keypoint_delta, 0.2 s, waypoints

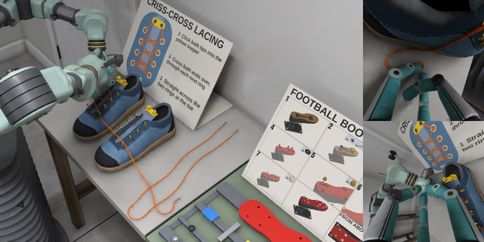R -236 798 1067, 10 42 90, -4 91 -42, 11, tips 0 -13 147, 12 7 147, -12 7 147. L -276 982 1139, 1 87 -50, 2 -50 -87, 22, tips 0 -28 101, 11 -8 147, -13 -6 147. Base. Camera 1000, 0 70 72, 100 0 0

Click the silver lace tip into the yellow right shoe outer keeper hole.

R500500500500504498501496502t500500500i500500500m500500500 L497489502506498497502502505t500500501i500499500m501499500 B500500500
